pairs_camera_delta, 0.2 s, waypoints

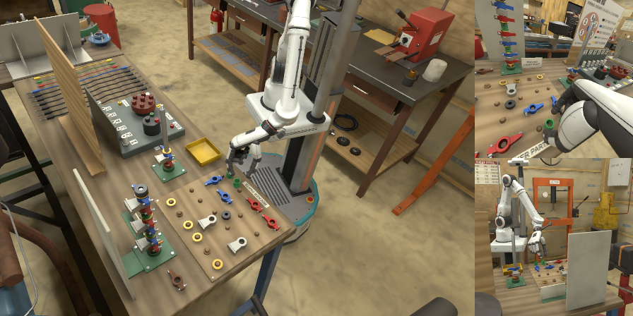R 13 56 1234, -12 92 38, -99 -15 4, 24, tips 22 35 176, 21 98 178, 9 62 106, -14 57 94, -31 56 84. Base. Camera 983, 8 -70 -71

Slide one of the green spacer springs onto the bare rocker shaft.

position x=-7 y=+5 z=+4 rotation rx=+0.0 ry=+0.0 rz=+0.0 grip=+1 thumb thumb_x=-1 thumb_y=-1 thumb_z=+0 index index_x=+0 index_y=+0 index_z=+0 middle middle_x=+0 middle_y=+1 middle_z=+0 ring ring_x=+0 ring_y=+0 ring_z=+0 little little_x=+0 little_y=+0 little_z=+0 | base forward=+0 left=+0 turn_left=+0.0
